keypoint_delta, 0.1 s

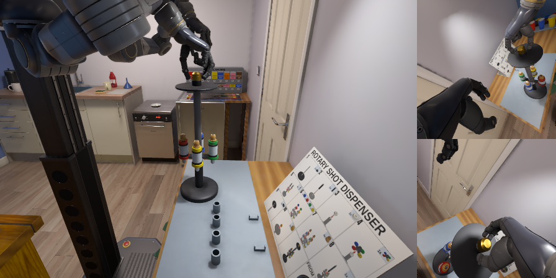R -40 92 700, 0 100 -1, 95 0 30, 38, tips 16 21 124, 24 74 126, 6 73 125, -10 42 59, -22 40 54. L -42 32 951, 0 100 0, -80 0 60, 44, tips 15 -17 124, 23 -76 125, 7 -76 125, -10 -40 66, -22 -39 60. Base. Camera 565, 0 42 91, 100 0 0

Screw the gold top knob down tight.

R500500499503500487499499517t499499500i500500500m501500500r500499504l501498503 L500500500497500503504500498t500500500i500500500m500500500r500500500l500500500 B500500500
